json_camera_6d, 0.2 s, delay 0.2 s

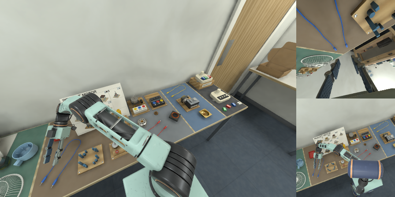R -534 340 572, -13 98 -16, 98 11 -14, 45. Base. Camera 758, 0 -72 -70
{"arm": {"position": [-0.534, 0.340, 0.572], "rotation": [0.117, 0.172, 0.978, 0.985, 0.108, -0.137], "gripper": 0.045}, "base": [0.000, 0.000, 0.000]}

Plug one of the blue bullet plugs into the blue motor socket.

{"arm": {"position": [-0.588, 0.398, 0.582], "rotation": [0.189, 0.177, 0.966, 0.952, 0.207, -0.225], "gripper": 0.045}, "base": [0.000, 0.000, 0.000]}
